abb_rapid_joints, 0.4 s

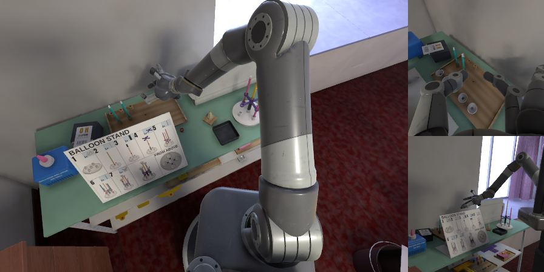R joints -10 47 26 106 -58 -29 114, 585 491 255, 26 81 -53, 96 -27 5, 33, tips 0 -29 176, 30 124 157, 0 27 178, -30 124 157. Torso joints 866. Camera 5 165 937, 48 6 -87, 12 -99 0
MoveAbsJ [-9.6,47.4,26.0,106.1,-57.6,-29.4,113.9], vmax, fine, tool0;
g_MoveTo 32.9;
Set_thumb [0.0,-29.3,175.8];
Set_index [30.3,124.3,157.4];
Set_middle [0.0,26.9,178.0];
Set_ring [-30.3,124.5,157.0];
Set_torso [866.1];

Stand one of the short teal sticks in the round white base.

MoveAbsJ [-15.5,59.4,27.7,92.3,-72.7,-26.4,121.4], vmax, fine, tool0;
g_MoveTo 33.2;
Set_thumb [0.0,-29.3,175.9];
Set_index [30.3,124.5,157.4];
Set_middle [0.0,26.7,177.7];
Set_ring [-30.3,124.2,157.4];
